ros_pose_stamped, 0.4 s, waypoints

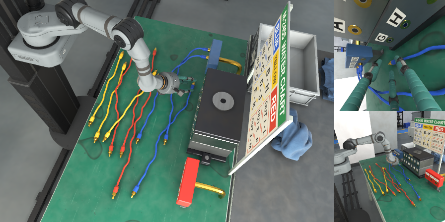R 721 97 48, 61 54 -58, 35 -84 -42, 46. Base. Camera 717 -647 1081, -6 48 -88, 97 23 6
pose: {position: {x: 0.7214, y: 0.0966, z: 0.0480}, orientation: {x: -0.884, y: -0.085, z: -0.372, w: 0.271}}
gripper: {position: 0.0464}
base: {forward: 0.0000, left: 0.0000, turn_left: 0.000}

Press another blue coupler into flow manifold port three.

pose: {position: {x: 0.7383, y: 0.1085, z: 0.0246}, orientation: {x: -0.884, y: -0.081, z: -0.376, w: 0.266}}
